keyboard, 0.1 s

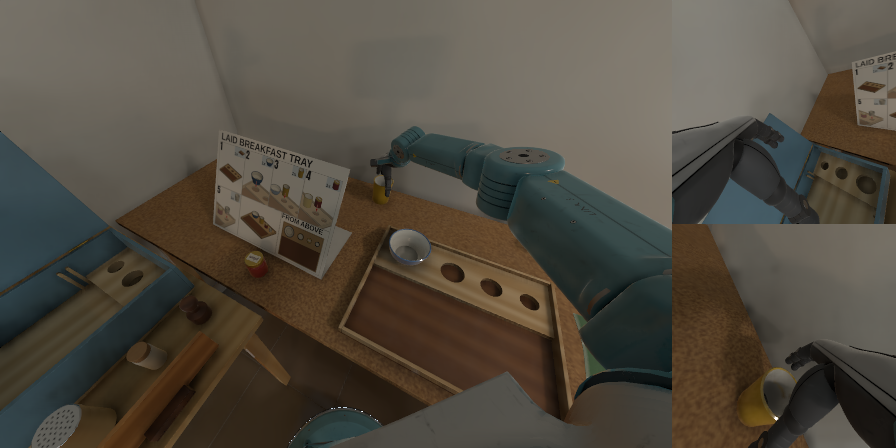R 165 474 640, 0 100 0, -5 0 100, 96, tips 15 -19 119, 21 110 122, 4 109 124. L -486 110 198, 0 100 0, 54 0 -84, 96, tips 15 12 123, 21 -106 124, 4 -106 125. Base. Head -18 47. Camera 551, 0 73 68, 100 0 0

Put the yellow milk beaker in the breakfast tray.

R> index 0 0 1
